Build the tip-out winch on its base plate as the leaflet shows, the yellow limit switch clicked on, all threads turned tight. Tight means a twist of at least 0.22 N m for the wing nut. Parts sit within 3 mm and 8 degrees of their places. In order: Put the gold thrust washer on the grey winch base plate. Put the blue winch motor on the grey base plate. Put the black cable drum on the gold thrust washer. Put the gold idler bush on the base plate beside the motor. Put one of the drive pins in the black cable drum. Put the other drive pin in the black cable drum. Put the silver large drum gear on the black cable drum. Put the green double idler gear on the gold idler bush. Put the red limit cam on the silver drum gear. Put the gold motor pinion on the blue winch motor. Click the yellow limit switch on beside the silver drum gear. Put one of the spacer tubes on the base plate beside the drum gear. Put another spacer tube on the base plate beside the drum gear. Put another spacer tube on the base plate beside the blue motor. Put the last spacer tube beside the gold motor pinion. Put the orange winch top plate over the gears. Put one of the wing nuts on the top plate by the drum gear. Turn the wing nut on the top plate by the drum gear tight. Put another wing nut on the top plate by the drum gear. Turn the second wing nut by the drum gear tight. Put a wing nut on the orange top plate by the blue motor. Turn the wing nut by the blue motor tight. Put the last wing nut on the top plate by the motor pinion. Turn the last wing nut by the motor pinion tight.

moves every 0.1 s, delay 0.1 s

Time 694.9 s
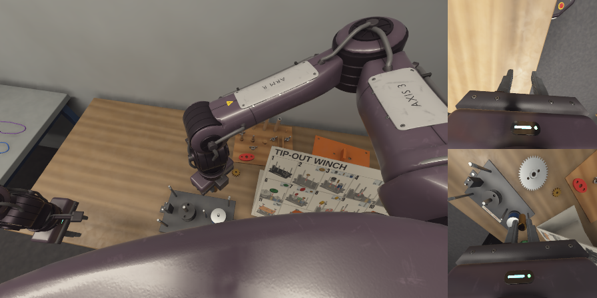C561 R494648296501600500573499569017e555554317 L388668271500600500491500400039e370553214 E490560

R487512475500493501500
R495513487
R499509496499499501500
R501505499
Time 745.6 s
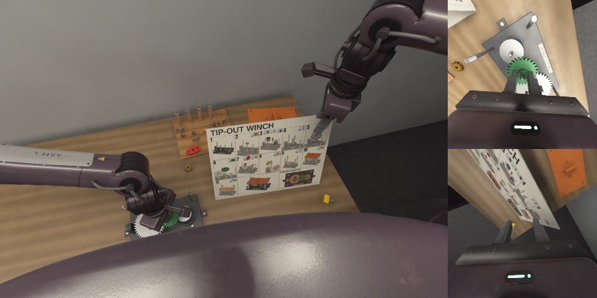C561 R567615329500600500536500593044e618534277 L455670278500600500467500406021e391561276 E490560

hold
hold
hold
L501499498
hold
hold
L500499499
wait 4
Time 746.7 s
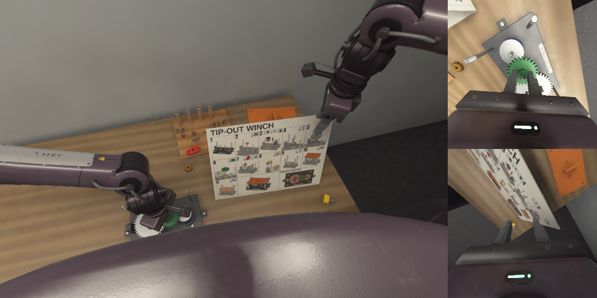C561 R567615329500600500536500593044e618534278 L455670278500600500467500406021e391562276 E490560

hold
hold
hold
L500500499500500500510
L500500499500500500507
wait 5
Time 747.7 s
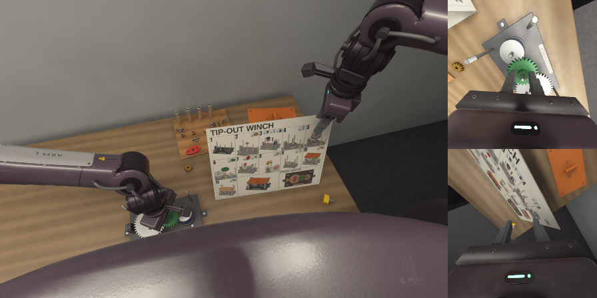C561 R567615329500600500536500593044e618534278 L455671279500600500467500406028e391562276 E490560

hold
hold
L499499499
L498499499
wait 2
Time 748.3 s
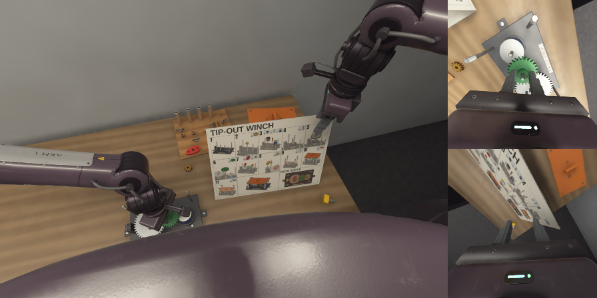C561 R567615329500600500536500593044e618534278 L454670279500600500467500406028e391561276 E490560

hold
L500488498
L500476499
L499473504500499500500
L497476512500496501504
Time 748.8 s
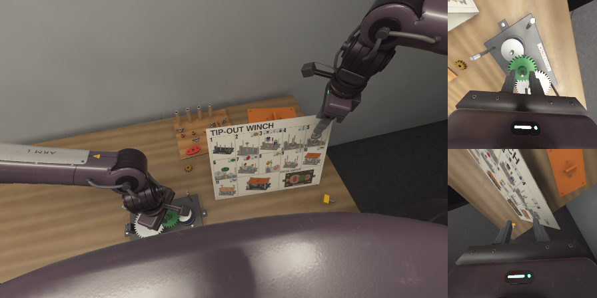C561 R567615329500600500536500593044e618534278 L455667278500600500467500406028e390559275 E490560

L495484529500491500500
L493493545500486500511e503490505
L495500555500483500500
L499505560500482500507
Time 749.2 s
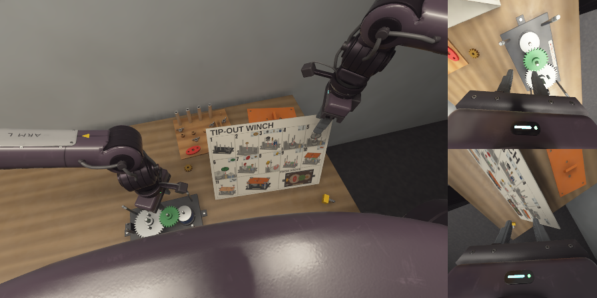C561 R567615329500600500536500593044e618534278 L453658291500600500480500402039e390554276 E490560

L502509559500482500500
L506510558501482500500
L511512557501481500500e535510524
L515515556501481500500
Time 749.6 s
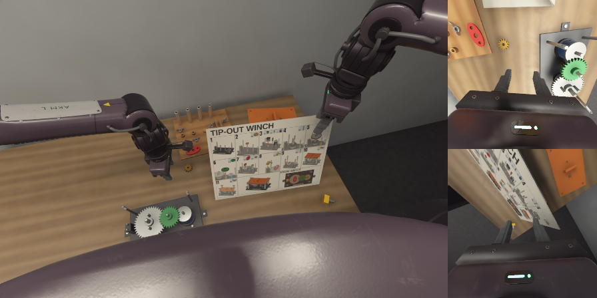C561 R567615329500600500536500593044e618534277 L454662317500600499507499400046e399557283 E490560

L519517554501483500500
L520518549501484500500
L519519541501486500500
L516519531501489500500
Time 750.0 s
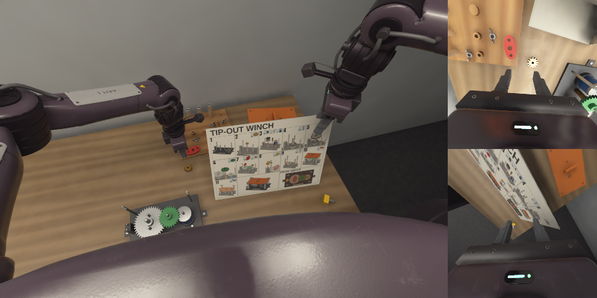C561 R567615329500600500536500593044e618534277 L461668339500600499531499405046e419564292 E490560

L509517517501494501500
L503514506
L500509500501499500500
L499505498
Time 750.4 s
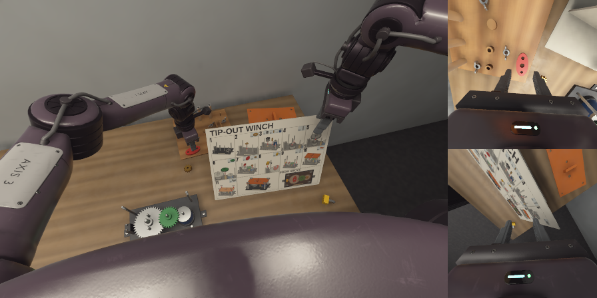C561 R567615329500600500536500593044e618534277 L467676351500600499544499410046e435571294 E490560

L499502499
hold
hold
hold
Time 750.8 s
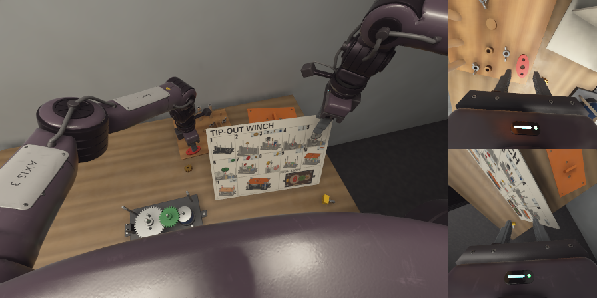C561 R567615329500600500536500593044e618534277 L467679351500600500544500410046e436572294 E490560

hold
hold
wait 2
L499499497
hold
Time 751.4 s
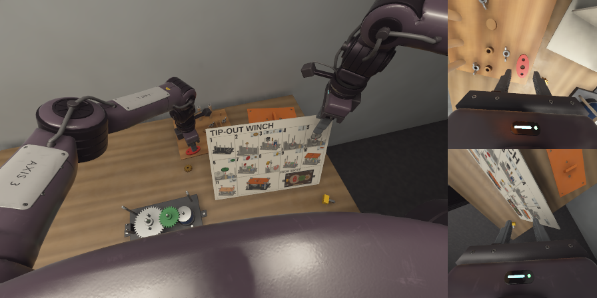C561 R567615329500600500536500593044e618534277 L467679351500600500544500410046e436572294 E490560

hold
hold
L498512497
L498525496501501499500
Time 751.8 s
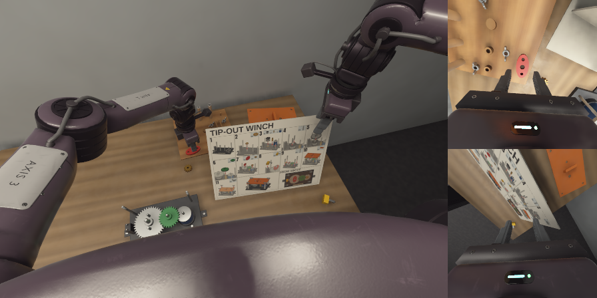C561 R567615329500600500536500593044e618534277 L467679351500600500544500410046e436572294 E490560

L499527496
L499521498500500500500
L499511498
hold
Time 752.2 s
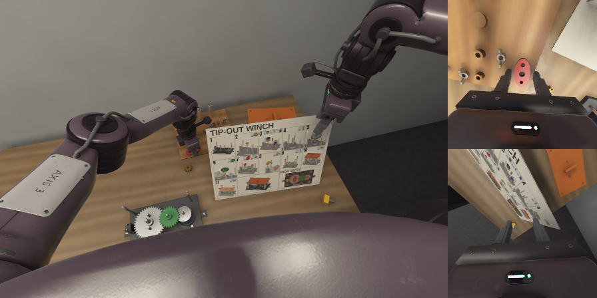C561 R567615329500600500536500593044e618534277 L467690351500600500544500410046e443579292 E490560

hold
L498498498501500500460
L499498498501500500460
L499499497500500500460
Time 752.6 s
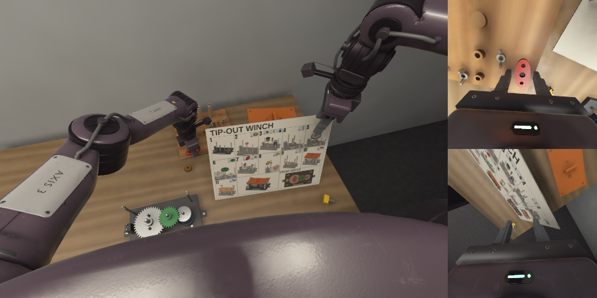C561 R567615329500600500536500593044e618534277 L467690351500600500544500410046e443580292 E490560

hold
L500499497500500500466
hold
L499499497
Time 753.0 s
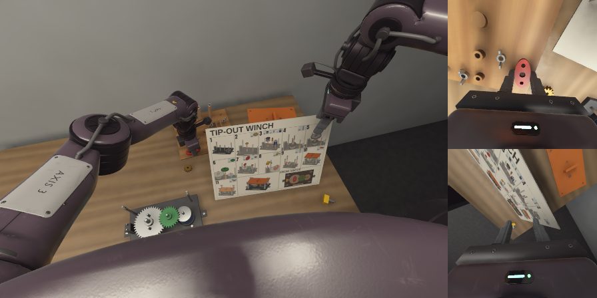C561 R567615329500600500536500593044e618534277 L467690351500600500544500410032e443580292 E490560

hold
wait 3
L498488496
L497477494500502500500
L493471485500509500500
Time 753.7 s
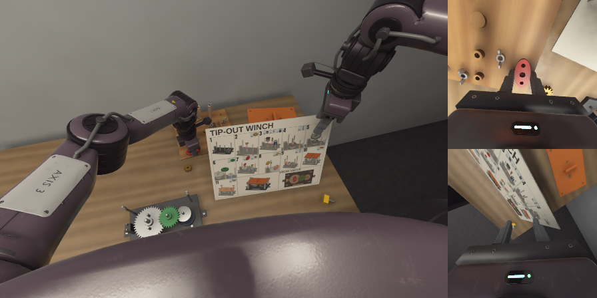C561 R567615329500600500536500593044e618534277 L467689350500600500544500410032e440579292 E490560

L490470472500517500500
L485470460499525500500e447481491
L482471451499531500500e447484485
L480473446500535500500
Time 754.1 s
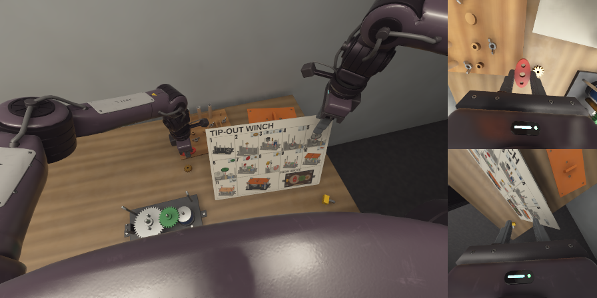C561 R567615329500600500536500593044e618534277 L463676340500600501521501402032e419569291 E490560

L479475443499537500500
L479478441499539500500
L478480440499540500500
L478483440499540500500
